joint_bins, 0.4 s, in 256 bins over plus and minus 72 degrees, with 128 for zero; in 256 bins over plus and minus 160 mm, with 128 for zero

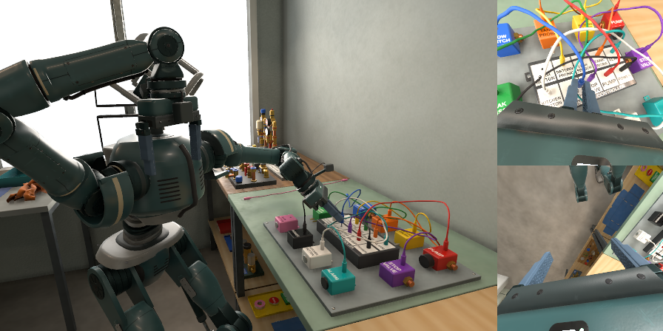R joints 156 44 -110 106 -38 105 -119, 300 -189 367, 0 0 -100, 0 100 0, 110. L joints 63 64 -65 130 37 -90 -101, 481 291 96, 67 24 -71, 33 -94 0, 10. Torso joints 293. Base. Camera 750 -601 519, -54 80 -27, 83 55 -3

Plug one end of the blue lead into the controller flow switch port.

128 128 128 128 128 128 128 255 126 134 129 129 129 133 127 0 128 128 128 128
